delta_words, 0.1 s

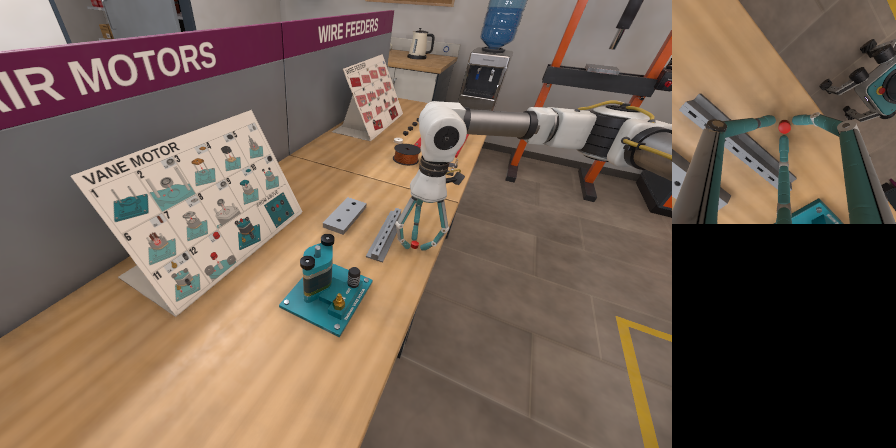R 220 513 603, 1 100 0, -13 0 -99, 30, tips 0 -22 199, 18 11 199, -18 11 200. Base. Camera 1377, 2 61 79, 100 -4 0

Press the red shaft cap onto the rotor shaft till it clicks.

R left 1 down 1 near 1 close 12t500507500i496498500m505497499 B500500500
